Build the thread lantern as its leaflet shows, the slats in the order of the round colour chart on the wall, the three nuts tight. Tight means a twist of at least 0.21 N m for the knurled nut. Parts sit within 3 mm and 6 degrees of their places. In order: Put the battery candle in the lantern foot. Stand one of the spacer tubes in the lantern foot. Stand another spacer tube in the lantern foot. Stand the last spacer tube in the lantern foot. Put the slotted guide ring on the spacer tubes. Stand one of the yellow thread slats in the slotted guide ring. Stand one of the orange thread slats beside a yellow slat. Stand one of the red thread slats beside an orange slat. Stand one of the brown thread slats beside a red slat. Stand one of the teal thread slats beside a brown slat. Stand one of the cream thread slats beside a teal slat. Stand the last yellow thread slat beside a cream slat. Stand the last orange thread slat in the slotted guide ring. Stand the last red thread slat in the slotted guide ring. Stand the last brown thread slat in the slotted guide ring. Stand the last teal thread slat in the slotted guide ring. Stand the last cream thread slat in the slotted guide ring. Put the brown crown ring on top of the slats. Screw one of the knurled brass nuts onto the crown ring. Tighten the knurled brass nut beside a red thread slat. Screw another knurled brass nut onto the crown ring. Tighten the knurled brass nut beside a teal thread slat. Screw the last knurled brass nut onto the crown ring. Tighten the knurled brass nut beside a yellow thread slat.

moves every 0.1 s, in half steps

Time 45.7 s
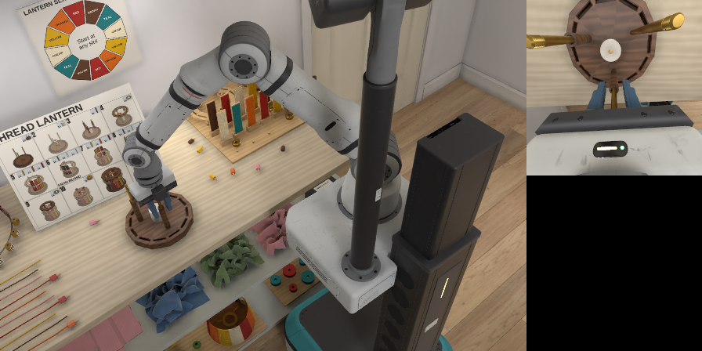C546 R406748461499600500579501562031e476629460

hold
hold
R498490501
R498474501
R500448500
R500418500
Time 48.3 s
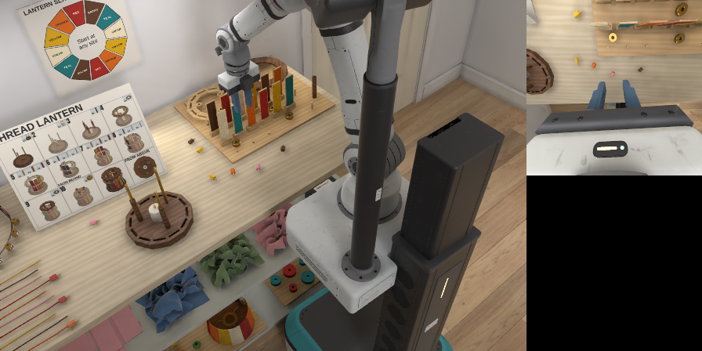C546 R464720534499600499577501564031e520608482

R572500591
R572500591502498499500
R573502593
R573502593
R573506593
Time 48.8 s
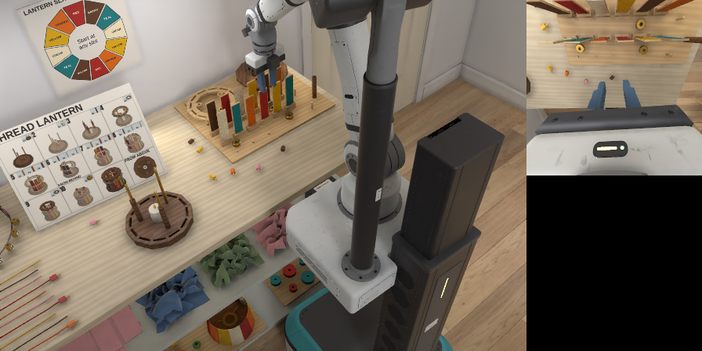C546 R482720557499600500576501565031e524610491

R572508591
R572510591
R570512592502498499500
R570518592
R571524589
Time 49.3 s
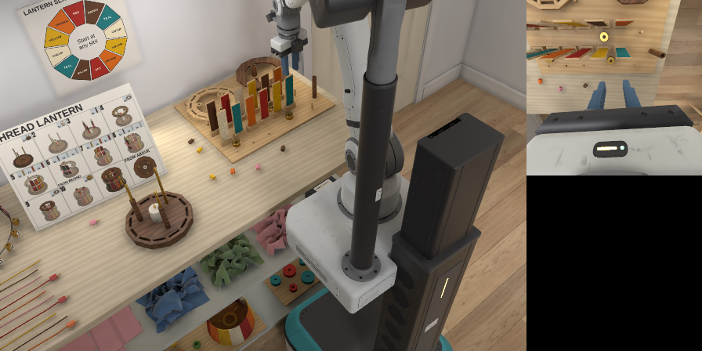C546 R500723580499600500576501565031e528616506

R570530588
R568538584500498500500
R560552577
R552570565
R535572545
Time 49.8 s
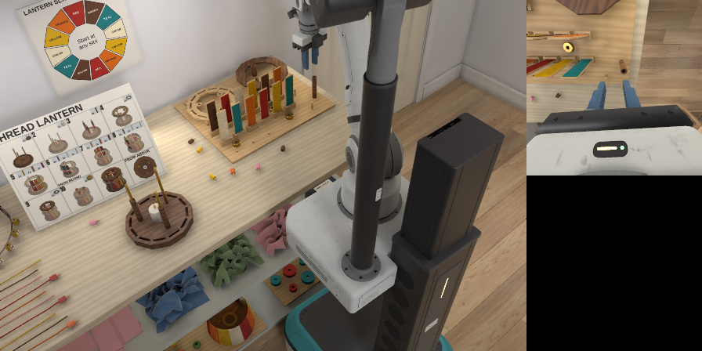C546 R516734600499600500575501566031e532627523

R518560522
R504536507
R500516500502500499500
hold
hold
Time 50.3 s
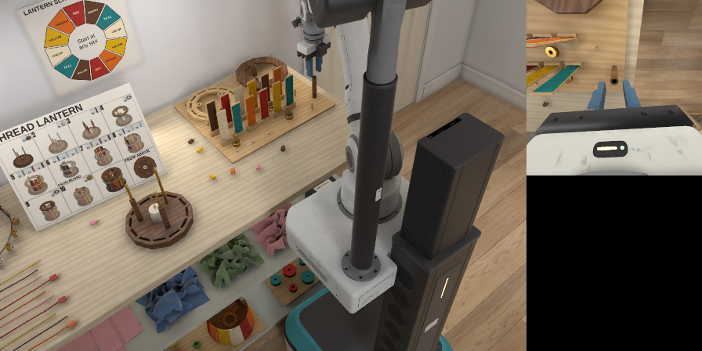C546 R519743603499600500575500566031e532632528

hold
hold
R500516500
R500530500
R500540500
R500536500
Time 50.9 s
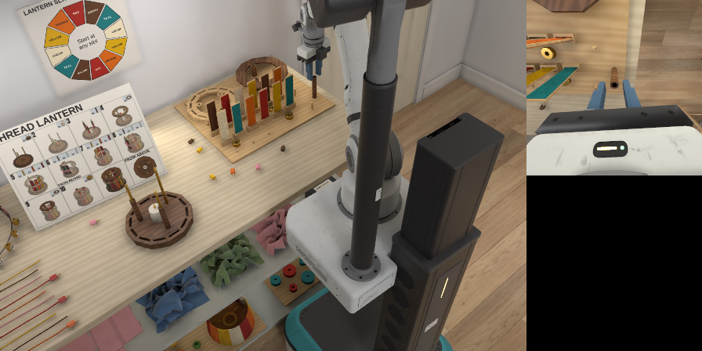C546 R518747603499600500575500566031e532634530

R500524500
hold
hold
hold
R502500499500500500470
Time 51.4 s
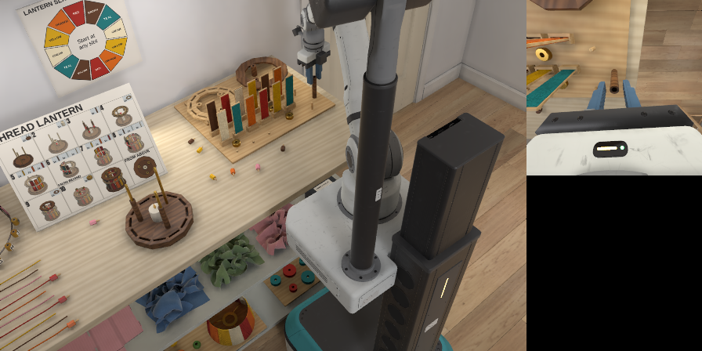C546 R518750604499600500575500566031e532635531

hold
hold
hold
hold
hold
R499490498
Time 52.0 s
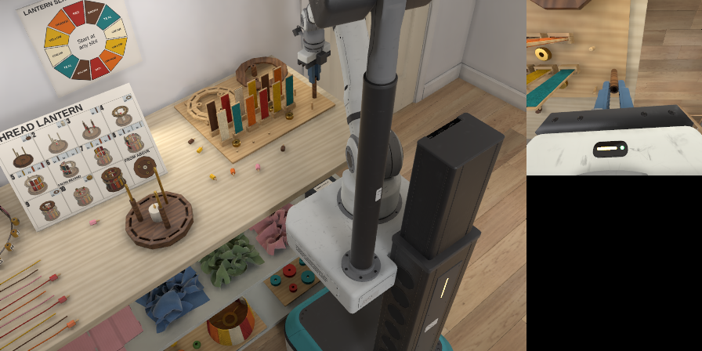C546 R519750603499600500575500566015e532635531

R500474500
R500444500
R500414500
R496390497
R488382490
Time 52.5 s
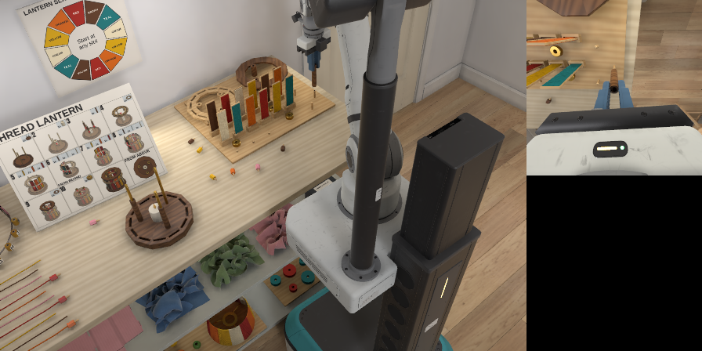C546 R518735603499600501575500566015e533628525

R475388474
R458400459
R443416442
R432432429
R426448421500502500500
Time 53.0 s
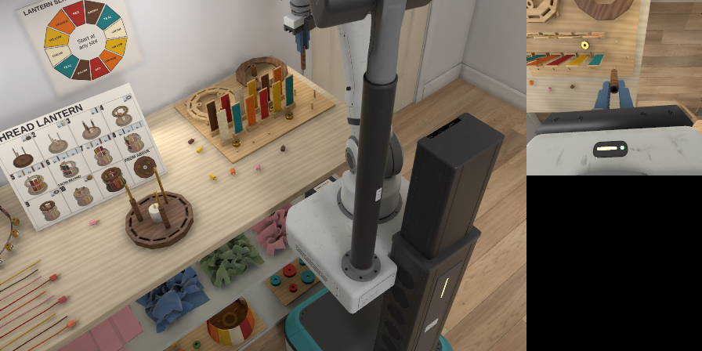C546 R507711592499600501575500566015e531617509

R422458419
R419466418
R417474417
R416480415
R416484415
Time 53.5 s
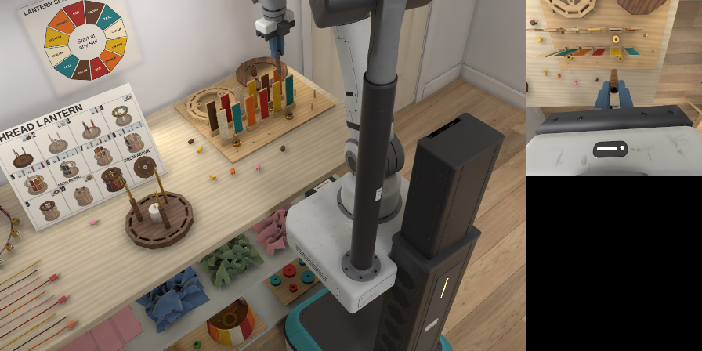C546 R487703571500600501576500565015e526610494

R416486415
R415490414498502501500
R415494414
R415496414
R416498415
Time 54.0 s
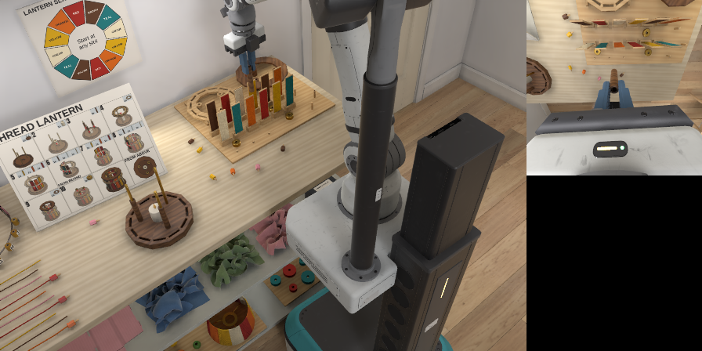C546 R466701549500600501576500565015e522608484

R415498414
R415498414
R415500414
R415500414
R415500414
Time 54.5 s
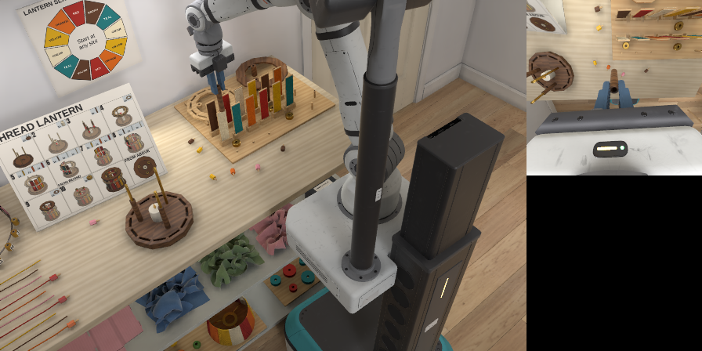C546 R445701528500600500576500565015e516608478

R415500414
R416500415498502501500
R416500415
R415500414
R415502414
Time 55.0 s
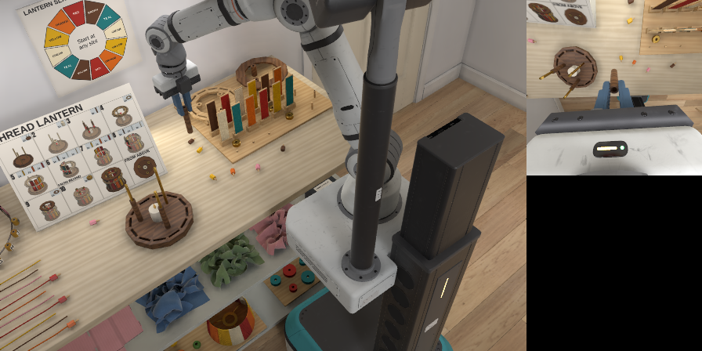C546 R424701506500600500577500564015e505611474

R415502414
R416508415
R419516418
R436526436
R460530462
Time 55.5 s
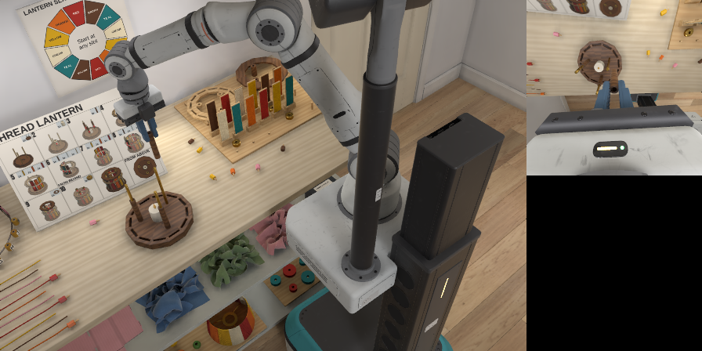C546 R404704486500600500577500564015e491618469

R485524485
R497514495
hold
hold
hold
hold
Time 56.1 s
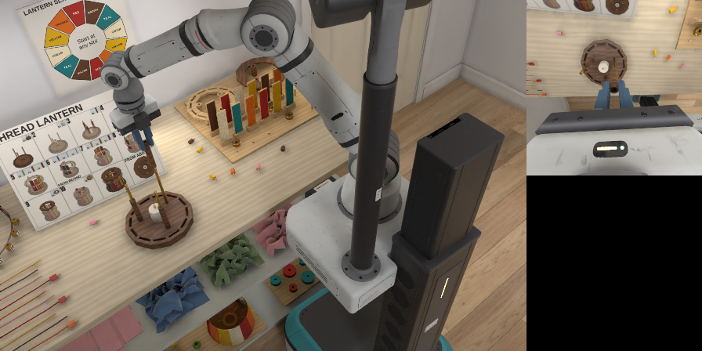C546 R402707483500600499577501564015e489620468

hold
R500506500
R502514499
R502520499
R500526500
R500544500
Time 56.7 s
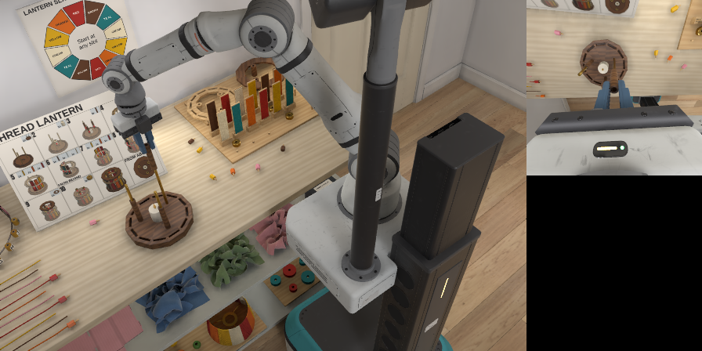C546 R402711483499600499577501564015e488620468

R500566500
R502584499
R502592499
R502596499
R500594500
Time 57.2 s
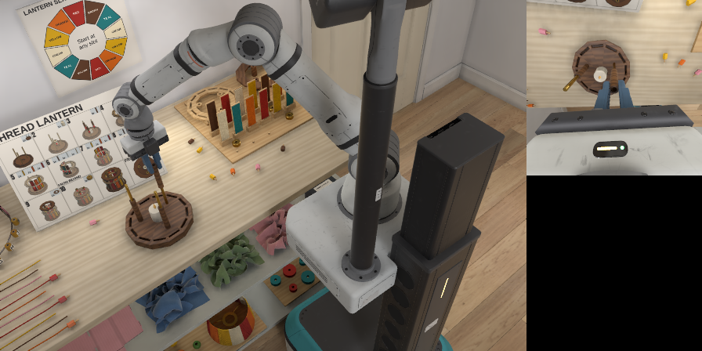C546 R402731483500600499577501564015e481626470

R500586500
R500572500
R502550499
R502530499
R500514500
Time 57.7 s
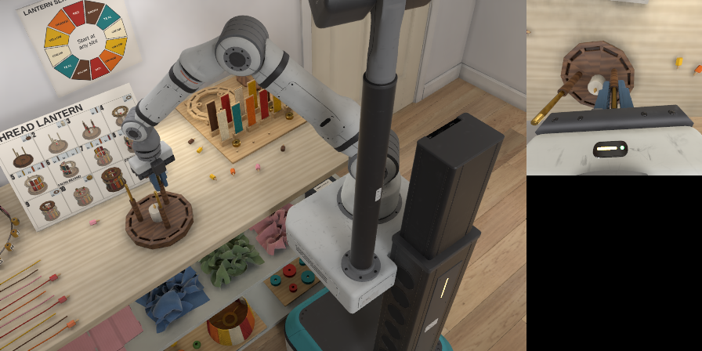C546 R402747484500600500577501564015e474632471

hold
hold
R500504500500500500532
hold
hold
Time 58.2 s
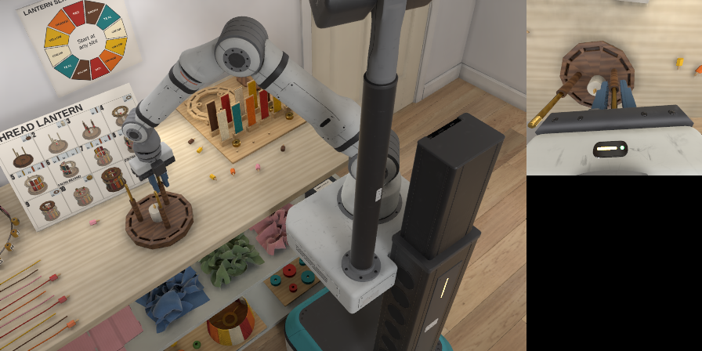C546 R402748484500600500577501564025e474632471

hold
hold
hold
hold
hold
R500490500
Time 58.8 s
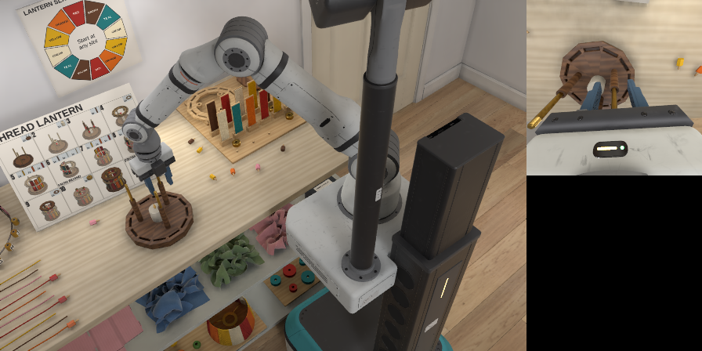C546 R402748484500600500577501564047e474632471

R500474500
R500444500
R500412500
R503400505
R506406515
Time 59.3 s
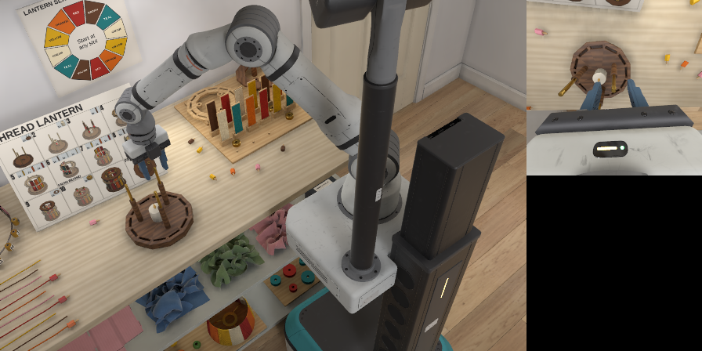C546 R402730484499600500577501564047e481626470

R514428540
R522448574
R532466601500502500500
R536480614
R539490615
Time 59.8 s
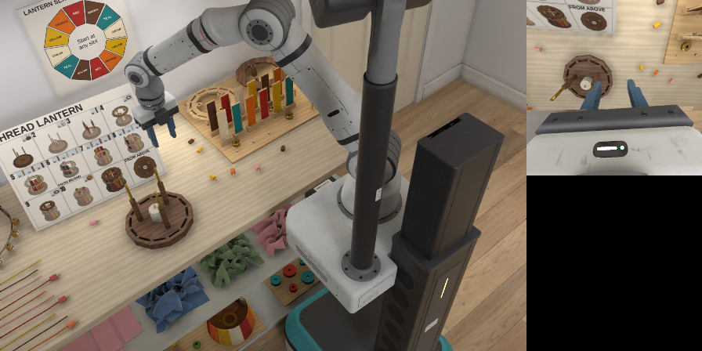C546 R409720505499600499577501563047e488622477

R539496615
R537498616500502500500
R538500618
R538500618502502499500
R539500615
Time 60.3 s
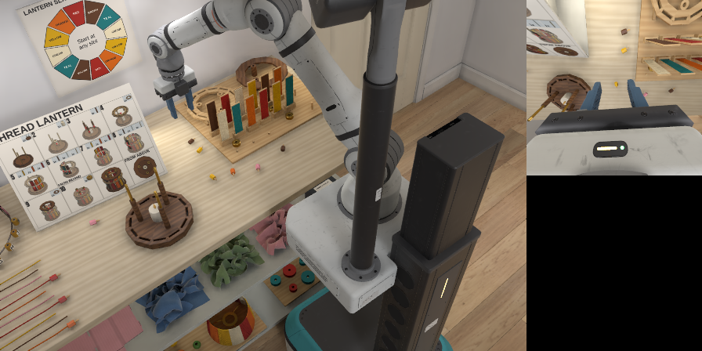C546 R418720535499600499578501563047e491623489

R539500615502502499500
R539500615
R537502616
R537504616500502500500
R537510616
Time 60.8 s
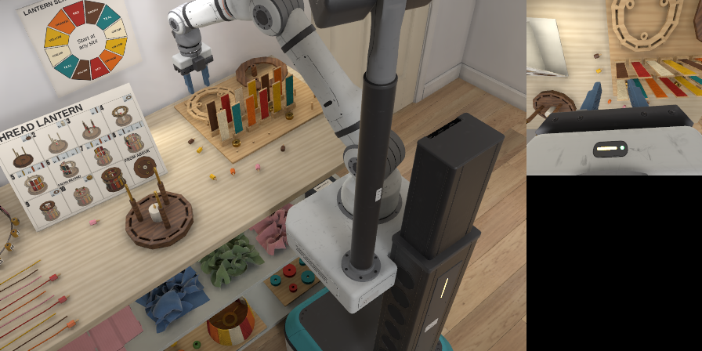C546 R428720564499600499579501561047e493629504

R537514616
R538520613502502499500
R538526613
R537534611
R535544608503502501500
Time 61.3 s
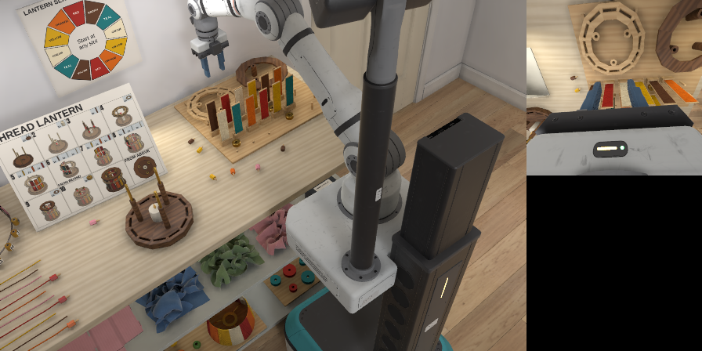C546 R437726592500600499579501561047e494643520

R531558599
R530574588
R524588573500502500500
R517600554
R510592533
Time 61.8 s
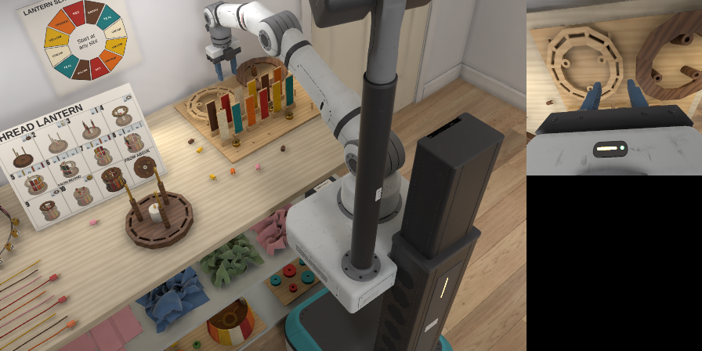C546 R443747611499600499580501559047e494664535

R505572513
R502540504
R500518500
hold
hold
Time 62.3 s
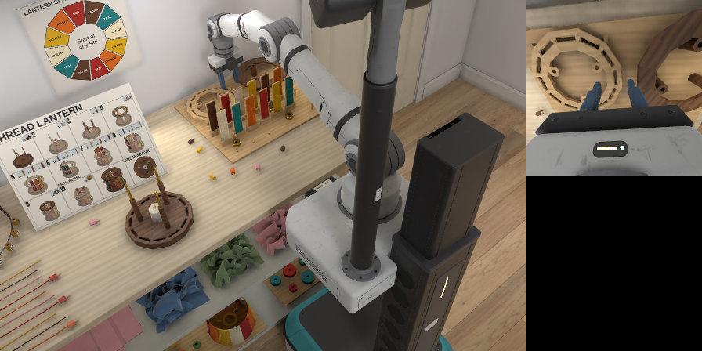C546 R443755612499600500580501559047e493670538

hold
hold
R500512500
R502528499
R501544497
R501546497
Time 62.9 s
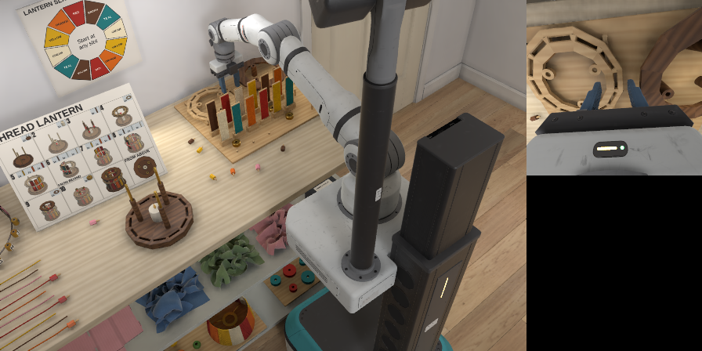C546 R444761612499600500580501559047e493672538

R500542500
R500536500
R500520500
R500506500
hold
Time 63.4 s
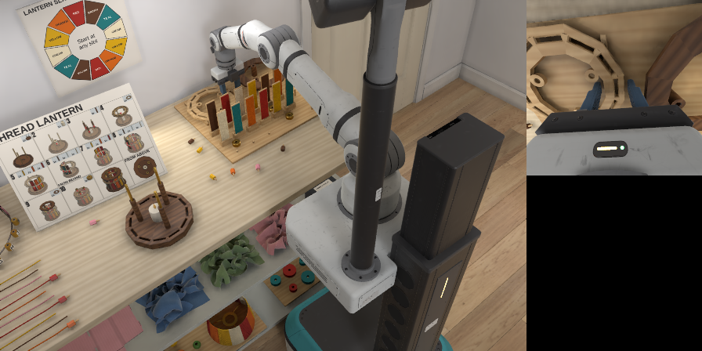C546 R443767612499600500580501559047e492676539

hold
hold
R500500500500500500460
R500500500500500500460
R500500500500500500460
R499498498500500500462
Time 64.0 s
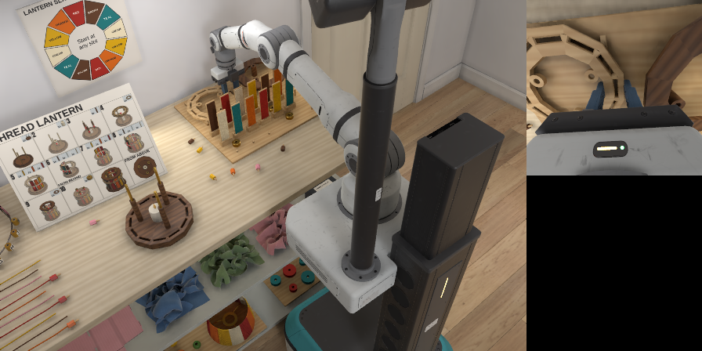C546 R443767612499600500580501559033e492676539

hold
hold
R502492499
R502476499
R500448500
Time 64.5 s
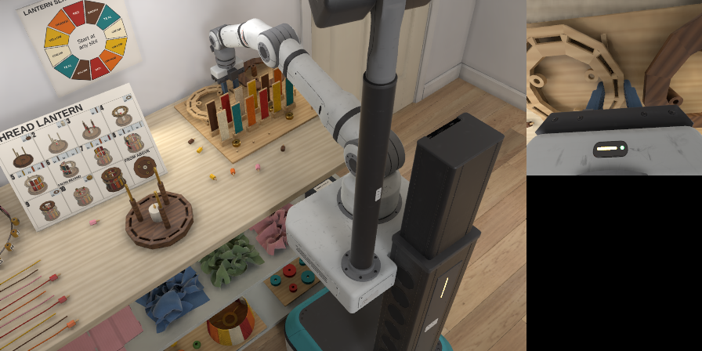C546 R444764612499600500580500559033e492675539

R500416500
R500394500
R500386500
R496388488
R491396466
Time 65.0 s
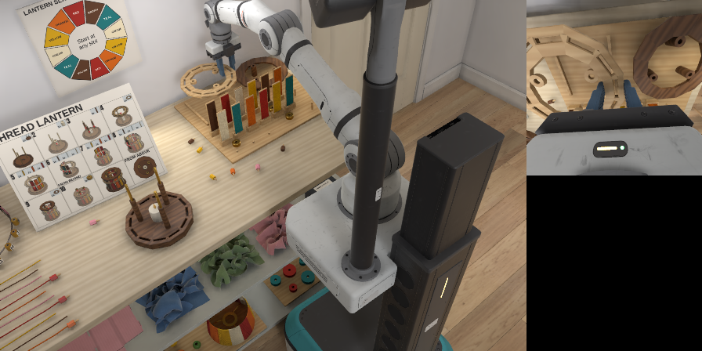C546 R443738610499600500580501559033e494663535

R486408438
R481426415500498500500
R476446402
R474460394
R473468392
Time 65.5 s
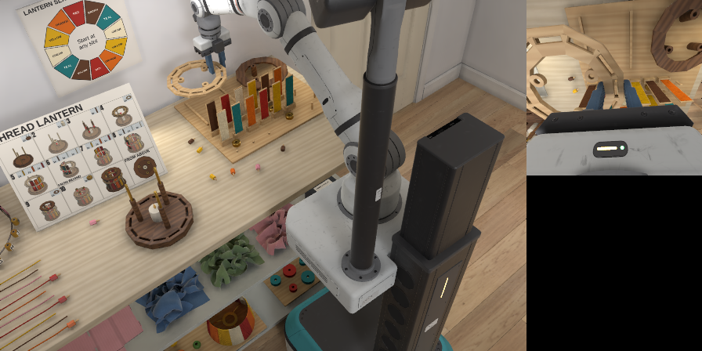C546 R438723588499600501580500560033e495641520

R473476390498498501500
R472482389
R473486388
R473490388500498500500
R473492388
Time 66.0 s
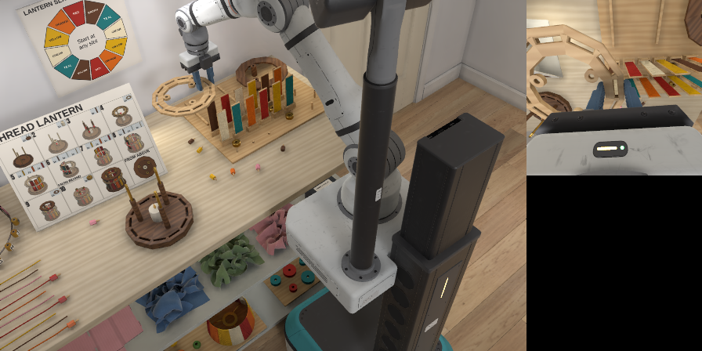C546 R431720560499600501579500561033e496628504

R472496386
R472496386497498499500
R472498389
R472498389498498501500
R473500388498498501500
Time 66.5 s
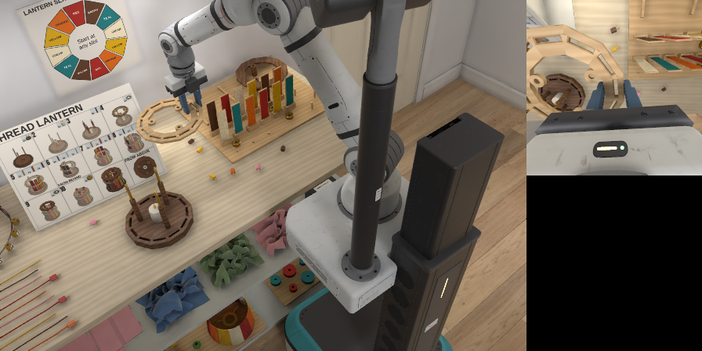C546 R424720532499600500578500562033e496621490

R473498388
R472500389498498501500
R472498389
R473500388
R473502388500498500500
